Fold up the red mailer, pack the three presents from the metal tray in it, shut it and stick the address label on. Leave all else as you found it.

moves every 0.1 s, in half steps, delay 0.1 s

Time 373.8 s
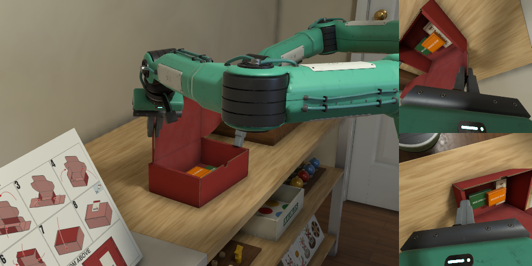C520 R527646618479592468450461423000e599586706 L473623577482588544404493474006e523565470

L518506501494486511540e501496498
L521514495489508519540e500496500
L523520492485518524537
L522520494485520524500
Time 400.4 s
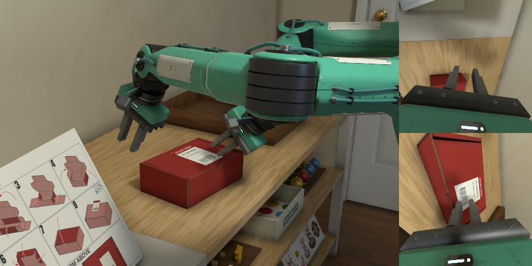C520 R512639593441568543445427541016e567579657 L460618548466591525427458554030e531557459

R484496512481502476500
R476510519477502471500
R478524520479500472500
R485532515482500479500
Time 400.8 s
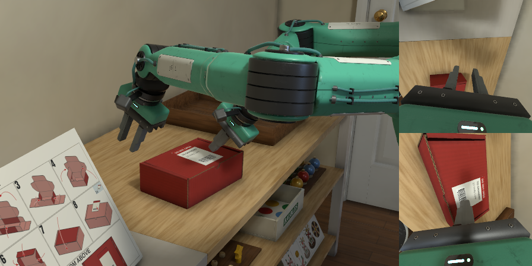C520 R508641596455583534435444550000e569582662 L460618548466591525427458554030e531557459

R493534508488500484500
R498524504493500492500
R499504502
R498486504
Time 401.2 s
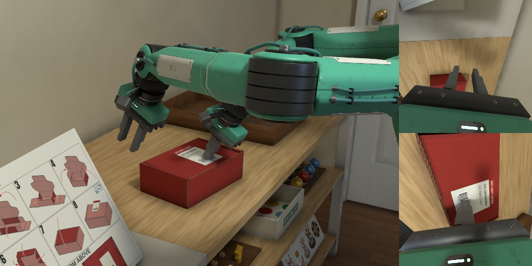C520 R506646597464589527429455555000e570585664 L460618548466591525427458554030e532557459

R493472508500500500500
R476474523496500495500
R460490535491500488500
R469512528489500487500
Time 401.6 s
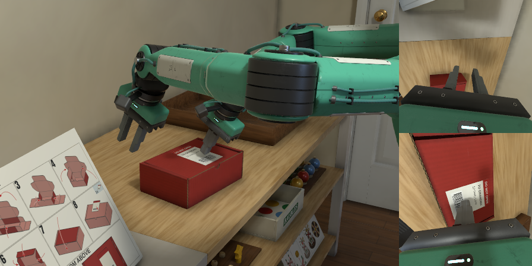C520 R501642601467591525428458556000e570583665 L460618548466591525427458554030e531557459

R487528511491500488500
R499522502495500493500
R503504499
R501488503
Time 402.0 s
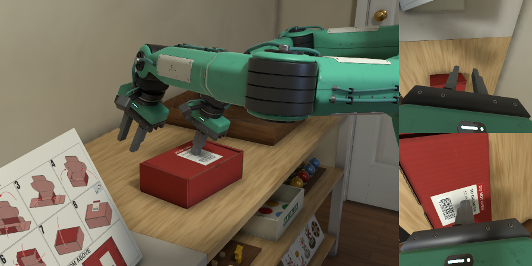C520 R498646603474594520425467558000e570586665 L460618548466591525427458554030e531557459

R494474506498500499500
R477476522494500494500
R464492533491500488500
R472512526489500487500
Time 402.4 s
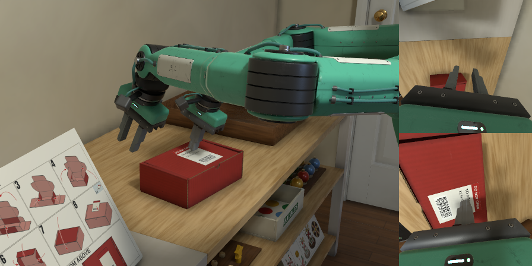C520 R494643607477596517424471559000e570584665 L460618548466591525427458554030e531557459

R487524511489500487500
R498520504
R502504501
R501488503
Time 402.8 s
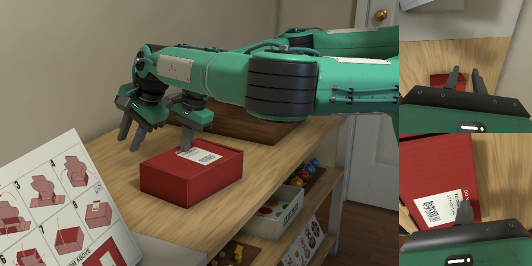C520 R491646609485598511422481560000e570586663 L460618548466591525427458554030e532557459

R497476505
R497478505500500500500
hold
R504496500
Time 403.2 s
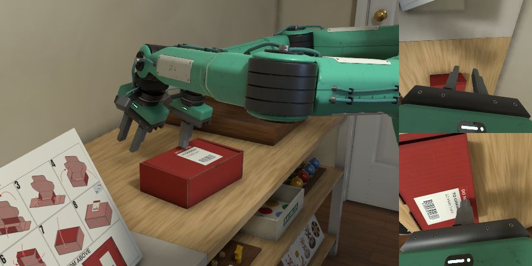C520 R490643609485598511422481560000e570585663 L460618548466591525427458554030e532557459

hold
R506492501500500500540
R522462498500500500540
R540434497500500500540
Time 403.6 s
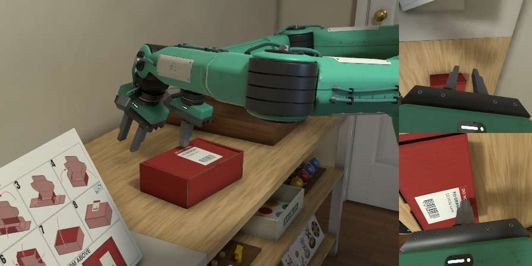C520 R491642609485598512422481560015e570583665 L460618548466591525427458554030e532557459

R560436515500500500534
R573456537
R581470556498500499500
R586478563
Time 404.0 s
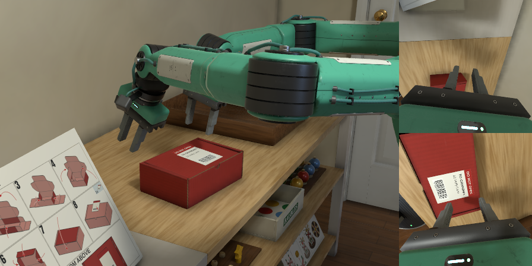C520 R504630614485598511422481560060e577578680 L460618548466591525427458554030e532557459

R588480564
R588480564499500497500
R588480564
R581482560
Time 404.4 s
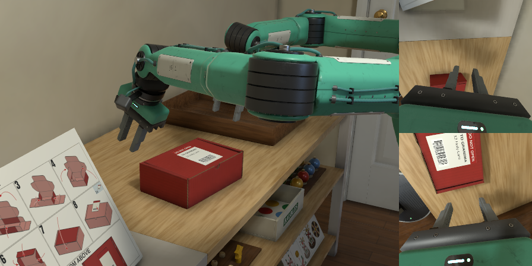C520 R523626628485598511422482560060e590577698 L460618548466591525427458554030e532557458

R552488538
hold
R502498501
hold
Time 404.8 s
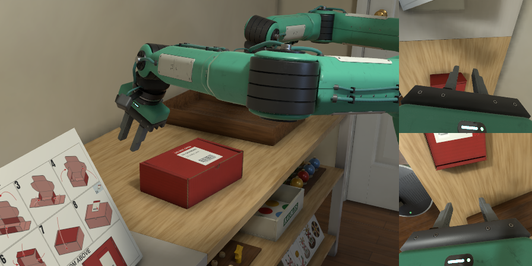C520 R531624634486598510422482560060e595577703 L460618548466591525427458554030e532557458

hold
hold
R504500502
R503500504
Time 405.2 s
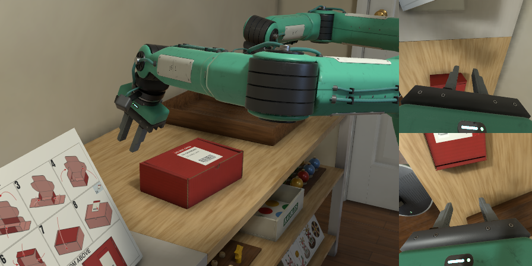C520 R531624635486598511422482560060e595577703 L460618548466591525427458554030e532557459

hold
hold
hold
hold
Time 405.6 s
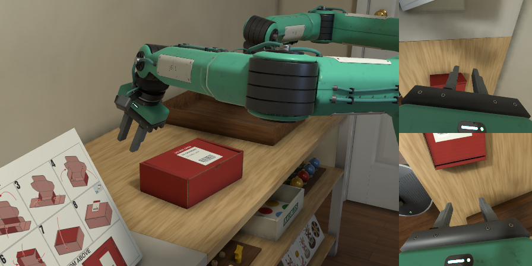C520 R531624635486598511422482560060e595577703 L460618548466591525427458554030e532557459

hold
hold
hold
hold
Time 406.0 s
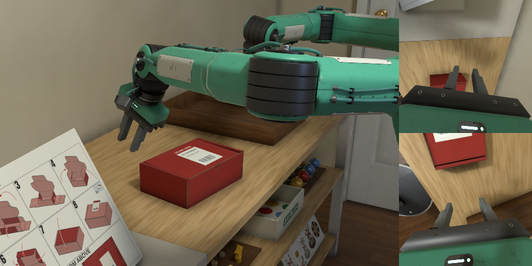C520 R531624635486598511422482560060e595577703 L460618548466591525427458554030e532557459

hold
hold
hold
hold
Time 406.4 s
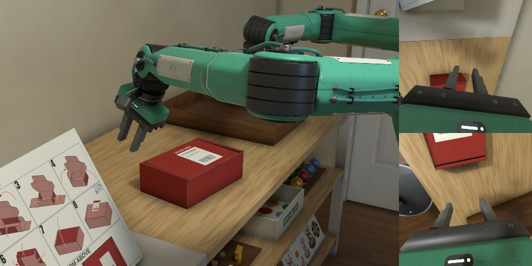C520 R531624635486598511422482560060e595577703 L460618548466591525427458554030e532557459

done
